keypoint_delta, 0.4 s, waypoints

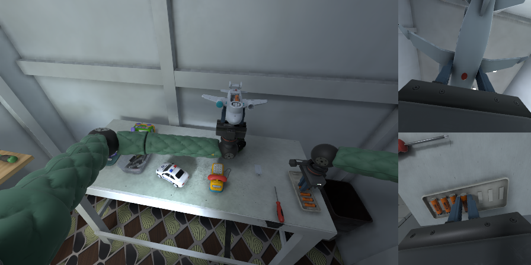R 464 656 407, 0 100 0, 11 0 99, 13. L 120 289 489, 0 -100 0, -99 0 16, 51. Base. Head 9 39. Camera 686, 0 64 77, 100 0 0

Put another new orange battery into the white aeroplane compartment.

R464348508508499505492499495 L500499500509500498489500501 B500500500
